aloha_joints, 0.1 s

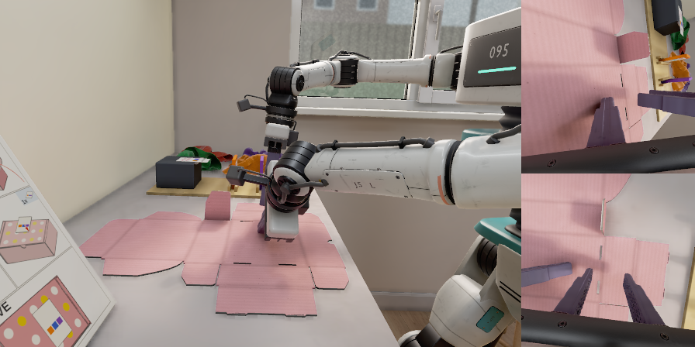R joints 91 28 -99 85 87 -75 63, 544 -119 53, 13 6 -99, -9 -99 -7, 56. L joints 64 29 -81 77 106 -42 32, 551 -28 17, 14 -76 -63, -1 -64 77, 0. Torso joints 328. Camera 584 652 277, -3 -98 -21, -100 3 3
[1.114, 0.508, -1.408, 1.350, 1.848, -0.726, 0.557, 0.00, 1.581, 0.497, -1.725, 1.490, 1.511, -1.303, 1.105, 0.43, 0.328]

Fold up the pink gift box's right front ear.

[1.110, 0.497, -1.428, 1.331, 1.827, -0.727, 0.563, 0.00, 1.565, 0.598, -1.725, 1.646, 1.526, -1.329, 1.160, 0.43, 0.327]
